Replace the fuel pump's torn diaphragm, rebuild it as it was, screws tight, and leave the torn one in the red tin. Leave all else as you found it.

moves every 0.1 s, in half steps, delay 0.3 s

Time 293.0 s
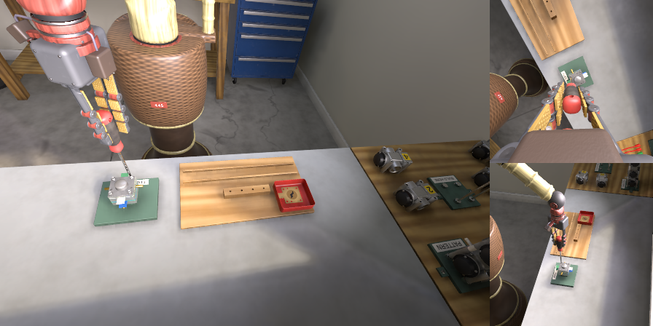C551 R443586335501600499493499400031e433457422

R497496505500422502500
R499498504500468500500
hold
hold
R496496503500500500500
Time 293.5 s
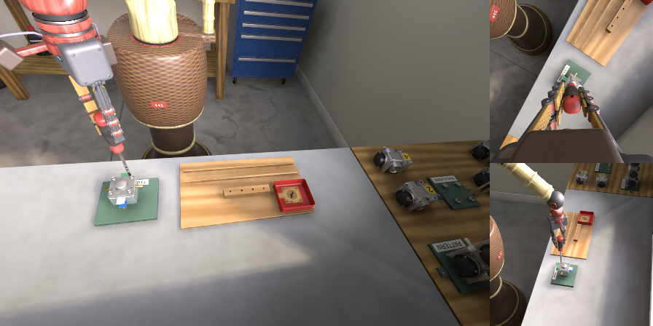C551 R443586336501600499572499430031e433456422

hold
R498500502
R500506502
R500508502500526500500
R498502500500574500500
R498500500500610500500
R498500500500624500500
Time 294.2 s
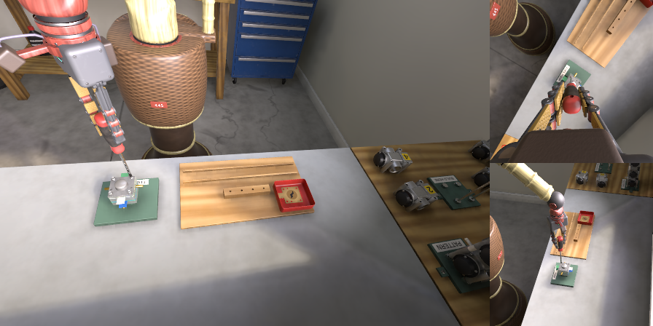C551 R443587336501600499574498432031e433457422

R498500500500626500500
R496500499500628498500
R496500499500628498500
R496500499500628498500
R496500501500626500500
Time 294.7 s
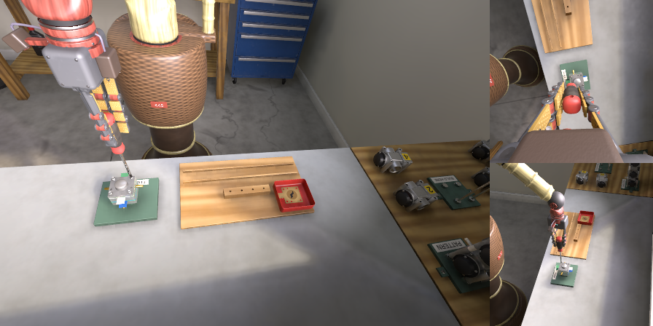C551 R443587335500600498495498400031e433457422

R496500501500626500500
R494500503500626498500
R494500503500628498500
R494500503500628498500
R494500503500628498500
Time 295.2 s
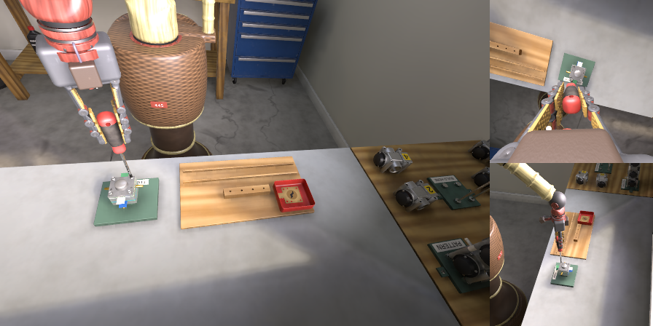C551 R443587335498600499408498461031e434458421

R496500503500626498500
R497500505500626500500
R497500505500626500500
R497500505500628498500
R497500505500628498500
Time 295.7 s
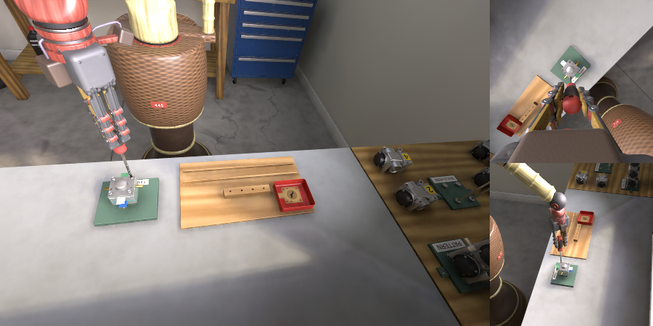C551 R442588335499600501425499566031e433458420

R499500504500626498500
R499500504500626500500
R501500504500626500500
R499496504500600500500
R499490504500554500500
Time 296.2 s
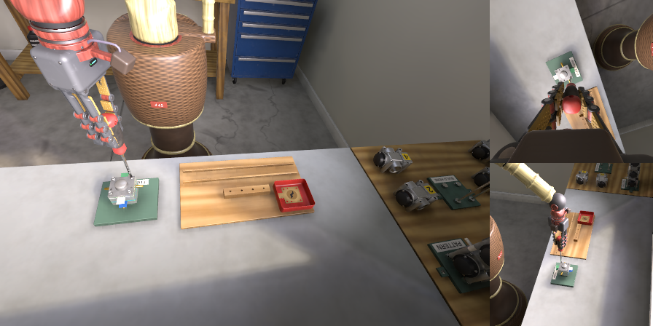C551 R442588335500600501516499599031e433458420

R497486505500490500500
R496488503500426500500
R496492501500388500500
R498496498500376500500
R498496498500374500500
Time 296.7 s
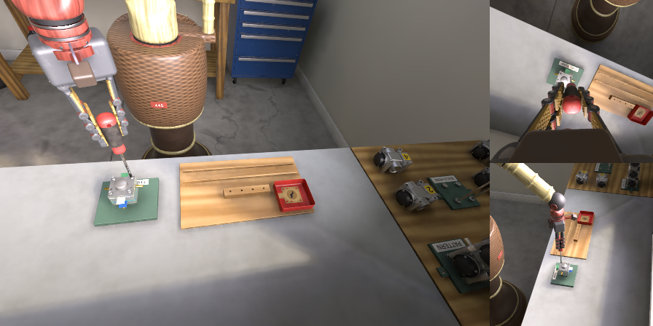C551 R442587336501600501578499562031e433457421

R498496498500374500500
R498496498500374500500
R500496498500374500500
R500496500500374500500
R500496500498372500500
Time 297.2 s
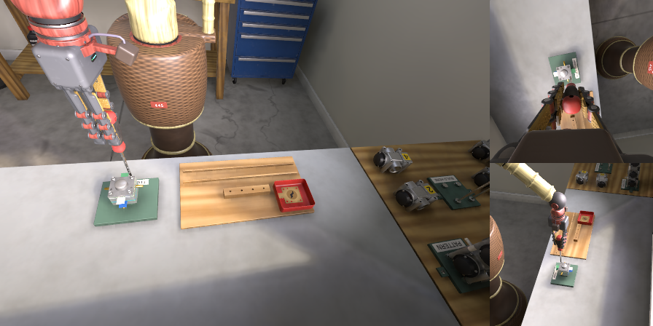C551 R441586335500600502484498599031e433458421

R500496500500372500500
R500496502500374500500
R502496502500374500500
R503498504500374500500
R501496504500374500500
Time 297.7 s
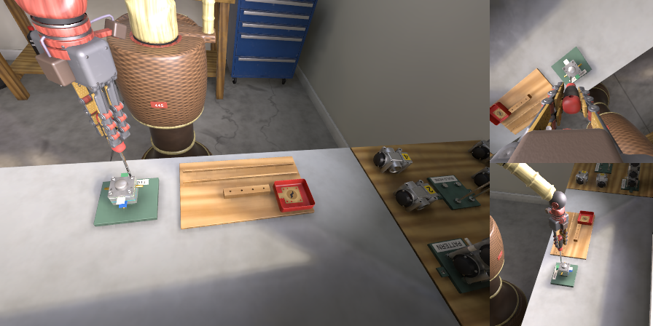C551 R442586334499600500408499539031e433458421

R499496504500372500500
R499496504498372500500
R499498504498374500500
R499496504500374500500
R499496506500374502500
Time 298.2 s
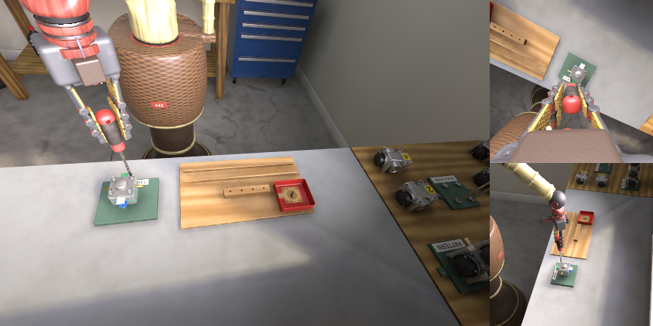C551 R443586335499600499432499427031e433457422

R497496507500372500500
R497498507500372500500
R497496505500400500500
R496496503498448500500
Re503492483
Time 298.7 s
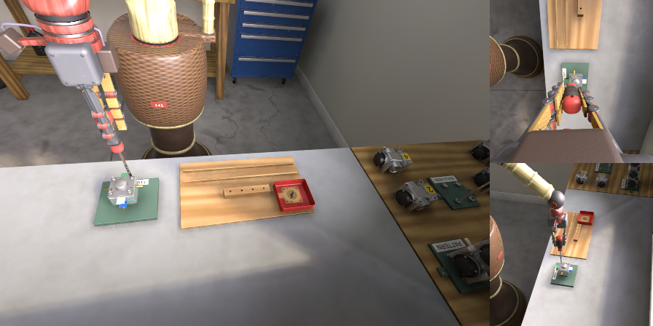C551 R443586335500600499536499407031e433457423

R498498502500498500500
hold
hold
R498502502
R498508502500508500500
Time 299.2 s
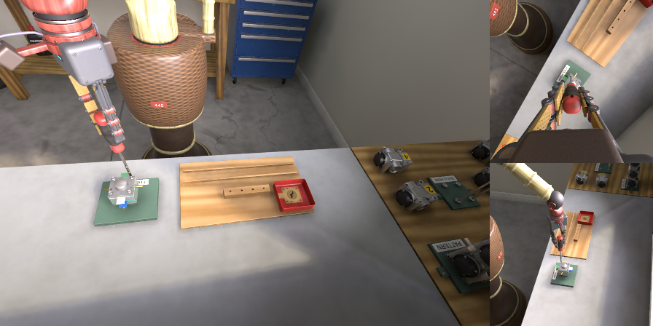C551 R443586336501600499574498432031e433456422

R498508502500550500500
R500502500500594500500
R500500500500620498500
R498500498500628498500
R496500499500630498500
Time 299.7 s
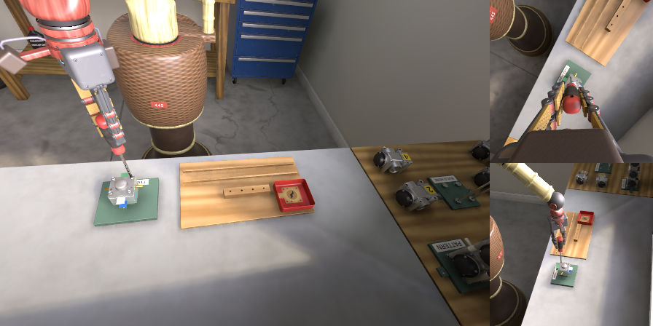C551 R443588336501600499565499424031e433457421

R496500501500628498500
R496500501500628500500
R496500501500628500500
R496500501500628498500
R494500501500628498500
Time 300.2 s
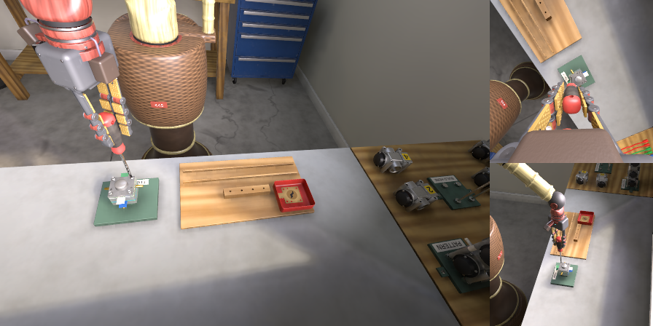C551 R443588335500600499462499407031e433457421

R494500503500628498500
R496500503500628498500
R496500503500628498500
R496500503500628498500
R496500503500628498500
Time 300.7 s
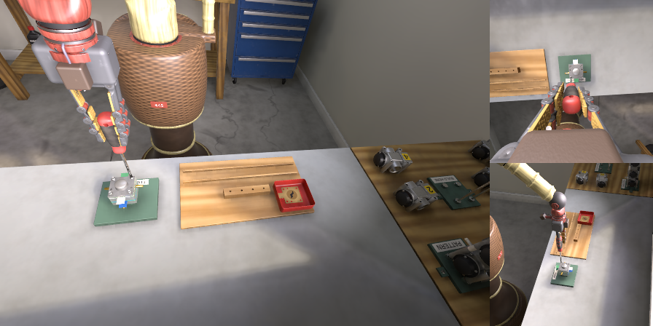C551 R443588335499600500402499482031e434458420

R497500505500628498500
R497500505500628498500
R497500505500630498500
R497500507500630498500
R499500506500628498500
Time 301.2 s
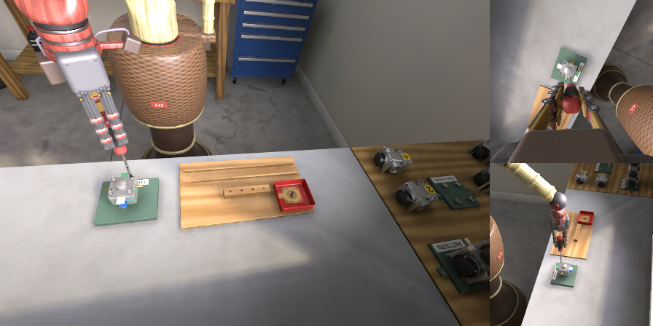C551 R442588335499600501450498587030e433458420

R499500506500628498500
R501500504500620498500
R501494504500578500500
R499488504500524500500
R498486502500456500500
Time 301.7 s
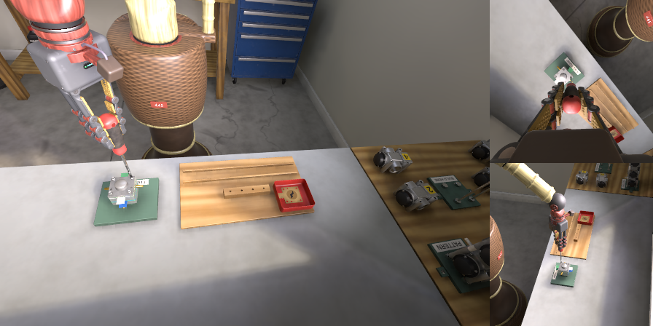C551 R442588335501600501557499582031e433458420

R496490501500406500500
R496496501500380500500
R496498501500374500500
R498498498500374500500
R500496498500374500500
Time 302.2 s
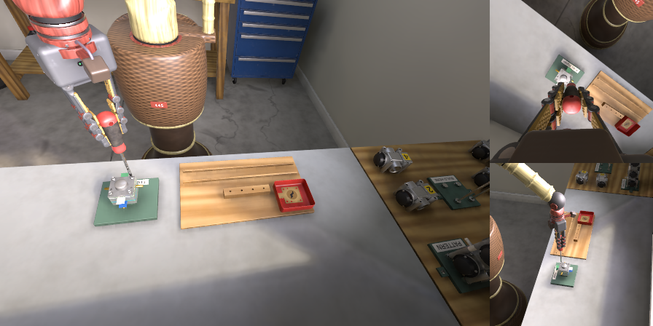C551 R442586336501600501558499581030e433457421

R500496500500374500500
R500496500500374500500
R500496500500374500500
R500496500500372500500
R500496500498372500500
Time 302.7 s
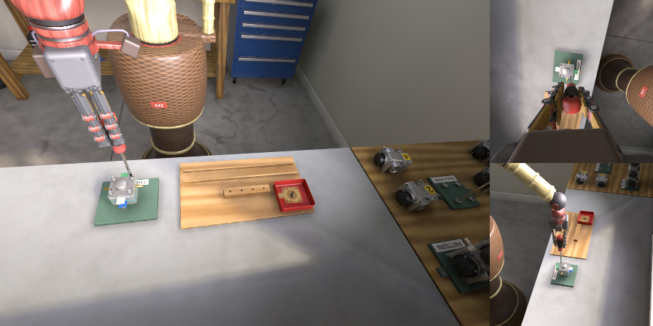C551 R442587335500600501463499593030e433458421

R500496502498374500500
R501496504500374500500
R501496504500374502500
R500498502500374502500
R501498504500372500500
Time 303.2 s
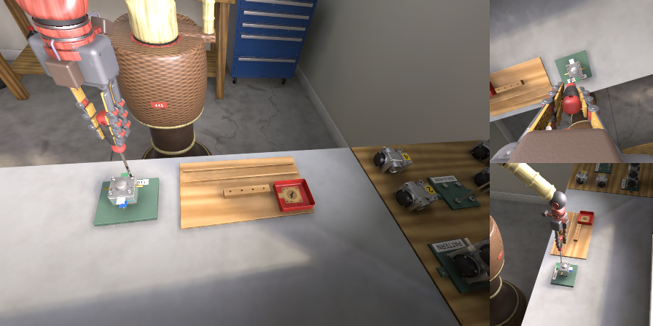C551 R442586334499600500400499496030e433457421

R501496506500372500500
R499496506498374500500
R497496505498374500500
R497496505500374500500
R497494505500372500500
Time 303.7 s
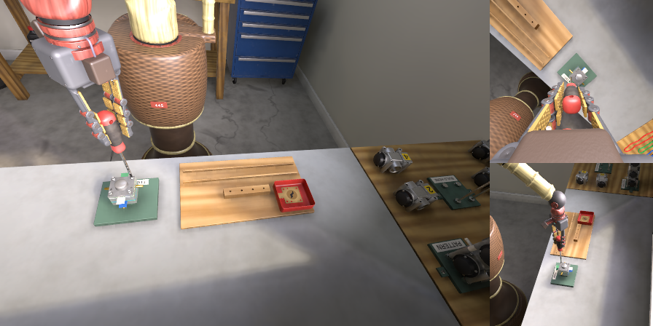C551 R443587335499600499460499408030e433457422

R497496505500380500500
R497496505500422500500
hold
hold
R498496500500500500500
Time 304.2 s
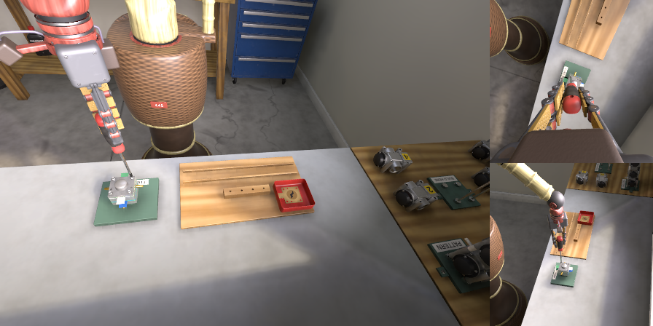C551 R443587336501600499564498423030e433457423

hold
hold
R496502503
R496508503498508500500
R498508500500548500500
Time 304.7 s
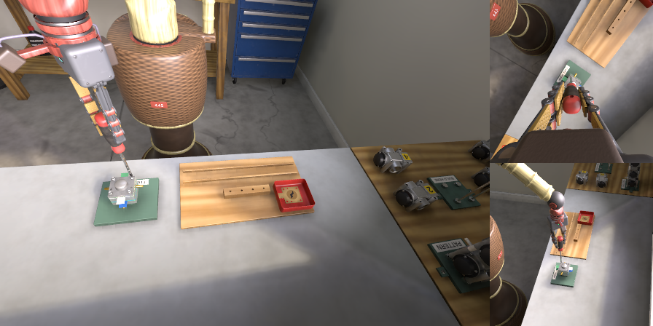C551 R443587336501600499573499432030e433457422

R500502500500594498500
R500500500500620498500
R498500500500628498500
R498500500500628498500
R498500500500628498500
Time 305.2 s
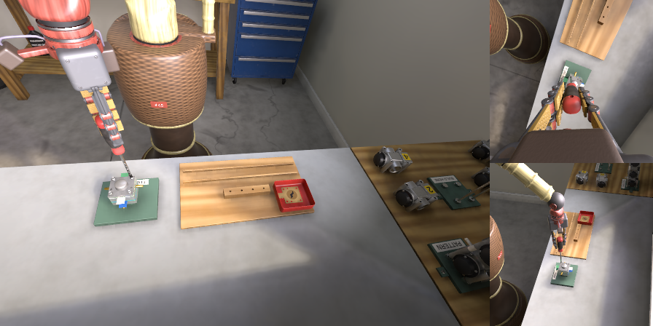C551 R443588336501600499557499418031e433457422

R498500500500628498500
R498500500500628498500
R496500501500628498500
R496500501500628498500
R496500501500628498500
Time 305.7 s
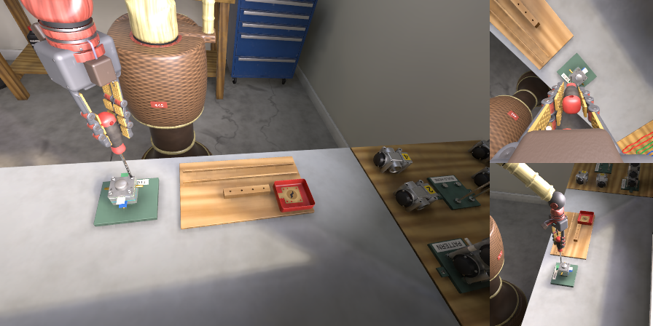C551 R443588335499600499452498412030e434458421

R496500501500626498500
R496500503500626498500
R496500503500628498500
R496500503500628498500
R496500503500628498500
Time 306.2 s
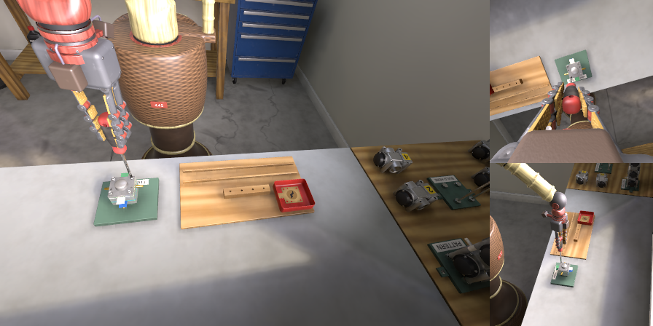C551 R442588334498600500400498505030e434458420

R497500505498626498500
R497500505498628498500
R497500505498628498500
R499500504500628498500
R499500504500626500500
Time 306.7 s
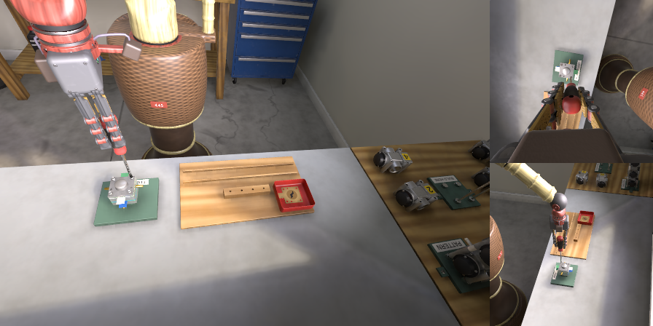C551 R442588335499600502471498596030e433459420

R501498504500618500500
R499494504498578500500
R499488504498524500500
R496486503498456500500
R496490501500404500500
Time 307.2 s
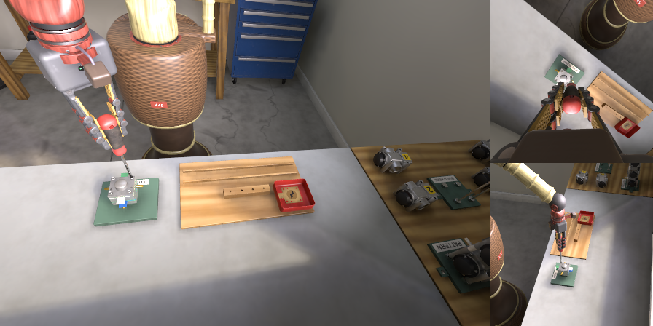C551 R442588335501600501572498569030e433458420

R498496498500378500500
R498498498500374500500
R498496500500374500500
R498496500500374500500
R500496500500374500500
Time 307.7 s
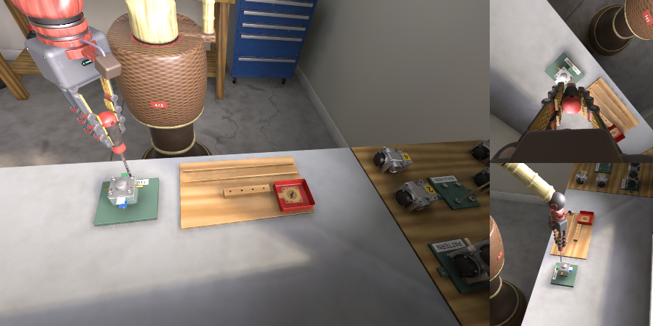C551 R442587335501600501549499587030e433458421

R502496500500374502500
R502496500500374502500
R500496502500374500500
R500498502500374500500
R501498504500372500500
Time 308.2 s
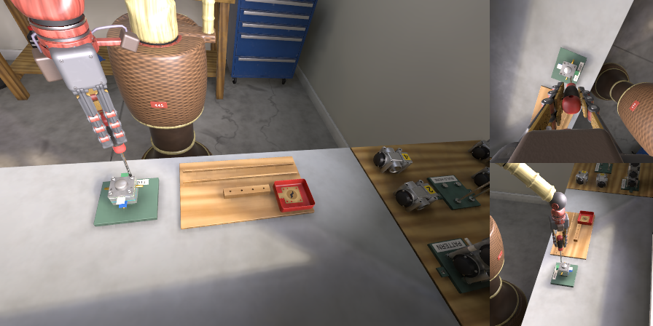C551 R442587334499600501434499575030e433458421

R501496504500372500500
R499496504500374500500
R498496502498374500500
R499496504498374500500
R499494504498372500500
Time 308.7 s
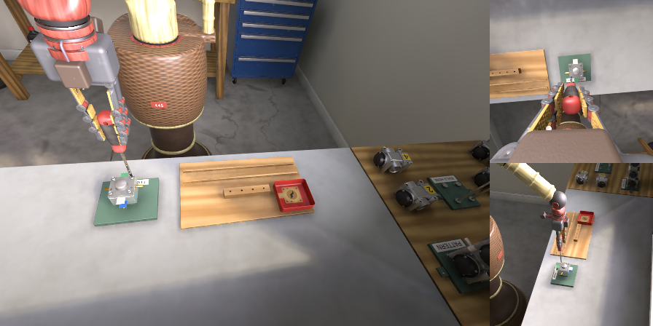C551 R443587335499600500404499474030e434458421

R499496504500372500500
R499496504500374502500
R497498505500374502500
R497496505500374500500
R495496505500382500500
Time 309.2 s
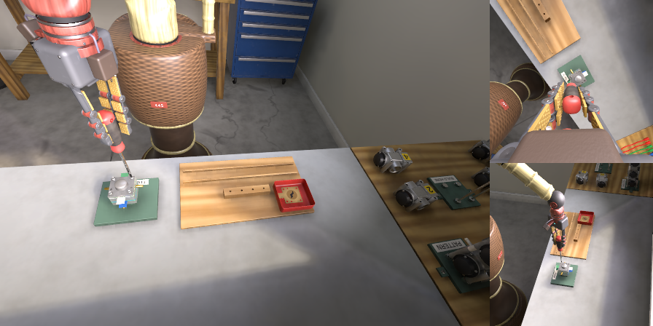C551 R443586335500600498482498402030e433457423

R497496505500422500500
hold
R498498502500494500500
hold
Re503490485
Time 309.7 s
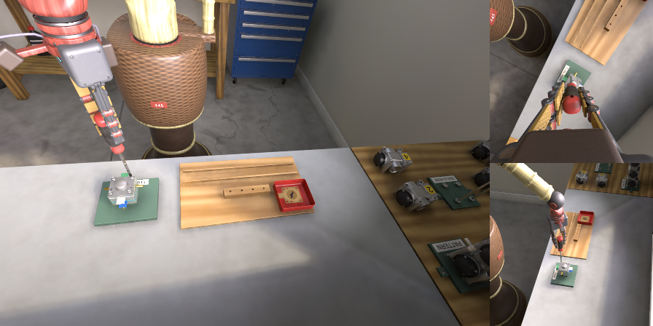C551 R443587336501600499569499428030e433457423

hold
R498496502
hold
hold
hold
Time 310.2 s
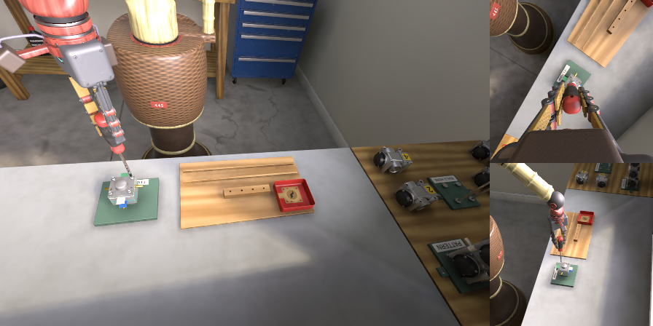C551 R443587336501600499574499432030e433457422

R498502502
R498508502500508500500
R498508502500548500500
R498502500500594498500
R498500500500620498500
R498500500500628498500
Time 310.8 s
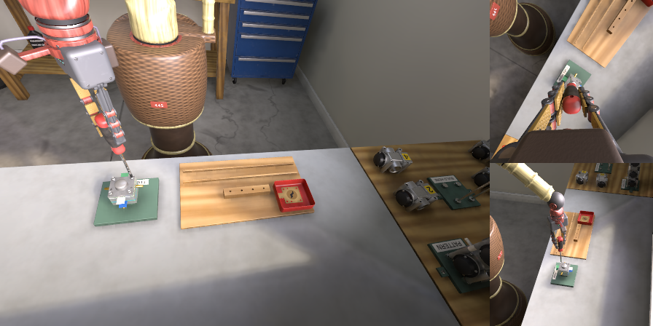C551 R443588336501600499572499431030e433457422

R500500500500628500500
R498500500500628498500
R498500500500626498500
R496500501500626498500
R498500500500626498500
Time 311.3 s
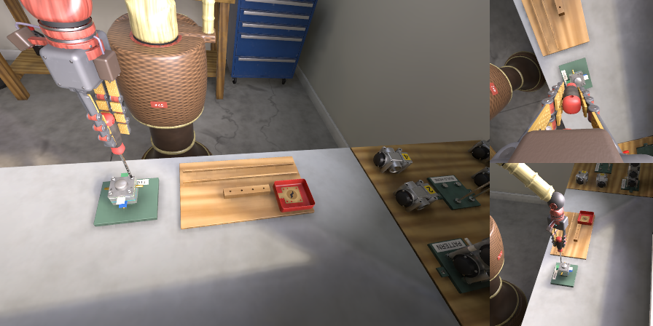C551 R443588335500600498483498401030e433457421

R496500501500628498500
R496500501500628498500
R496500503500626498500
R496500503500626498500
R496500503500628498500
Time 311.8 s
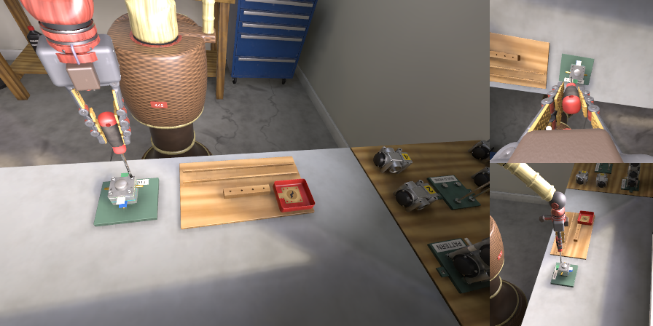C551 R443588335498600500404498472030e434458420

R496500503500628498500
R496500503500626498500
R497500505500626498500
R497500505500628498500
R497500505500628498500
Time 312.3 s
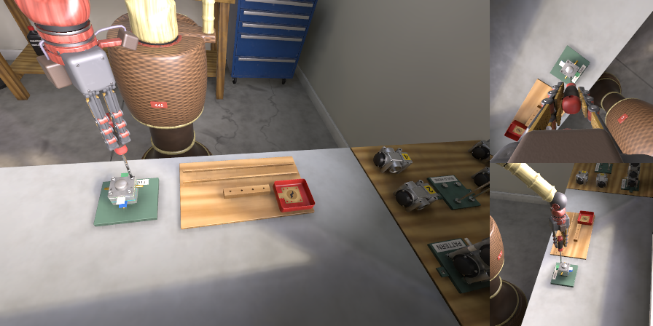C551 R442588335499600501433498574030e434458420

R499500504500626498500
R499500504500626498500
R499498504500618500500
R499494504500578500500
R499486504500524500500
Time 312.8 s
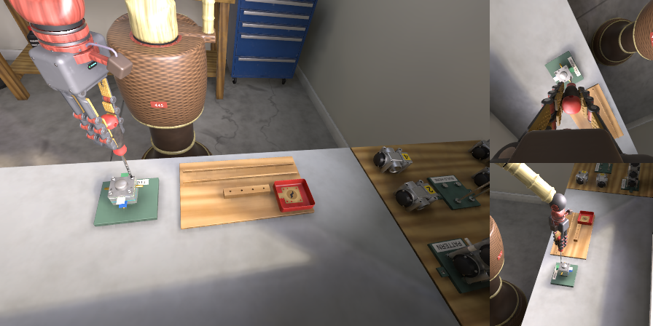C551 R442588335501600502537498593030e433458420

R499480504500456500500
R498478502500404500500
R498484500500378500500
R497486496500374500500
R495490493500374500500
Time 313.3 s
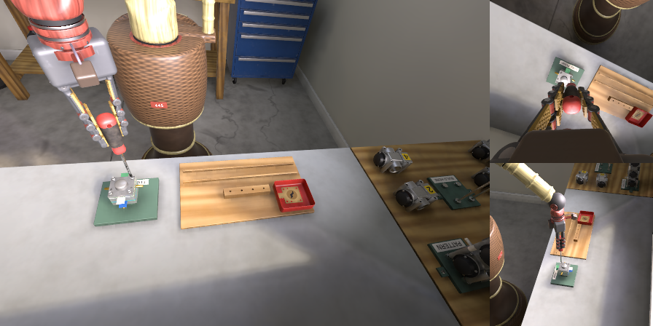C551 R442587335501600501578499562030e433457421

R492492489500374500500
R490496488500374500500
R489496484498374500500
R486496480498374500500
R484496479500374500500
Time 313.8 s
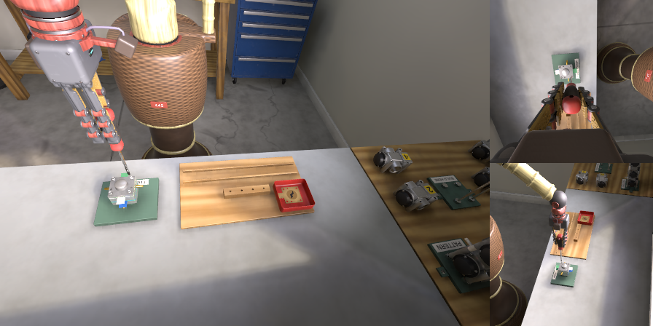C551 R441584334500600502484498599030e433457421

R484496477500374502500
R484496477498374502500
R484494477498372500500
R485496482500372500500
R485498486500374500500
